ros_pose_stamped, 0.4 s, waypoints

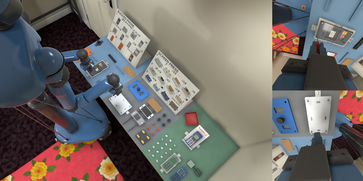R 367 -271 135, 0 0 -100, -99 -15 1, 0. L 320 42 99, 0 0 -100, 99 13 0, 13. Base. Camera 151 -775 1407, 25 31 -92, 79 -62 0
right_pose: {position: {x: 0.3671, y: -0.2710, z: 0.1353}, orientation: {x: 0.760, y: -0.650, z: 0.000, w: 0.003}}
right_gripper: {position: 0.0000}
left_pose: {position: {x: 0.3198, y: 0.0418, z: 0.0990}, orientation: {x: 0.661, y: 0.751, z: 0.000, w: 0.003}}
left_gripper: {position: 0.0130}
base: {forward: 0.0000, left: 0.0000, turn_left: 0.000}

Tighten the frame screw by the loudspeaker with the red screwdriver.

right_pose: {position: {x: 0.3671, y: -0.2709, z: 0.1353}, orientation: {x: 0.759, y: -0.650, z: 0.000, w: 0.003}}
right_gripper: {position: 0.0004}
left_pose: {position: {x: 0.3188, y: 0.0430, z: 0.0954}, orientation: {x: 0.645, y: 0.764, z: 0.000, w: 0.002}}
left_gripper: {position: 0.0005}
base: {forward: 0.0000, left: -0.0001, turn_left: 0.000}
